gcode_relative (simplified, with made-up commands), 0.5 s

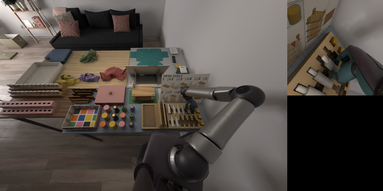R 503 -61 60, -35 -4 -94, 40 -91 -11, 10, tips 15 29 124, 15 63 126, 7 45 63, -10 43 56, -22 42 51. Camera 7 180 868, 49 20 -84, 38 -92 0

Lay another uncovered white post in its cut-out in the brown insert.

G91 G1 X-1.1 Y-0.7 Z-5.2 A-0.2 B0.5 C0.0 S0.0
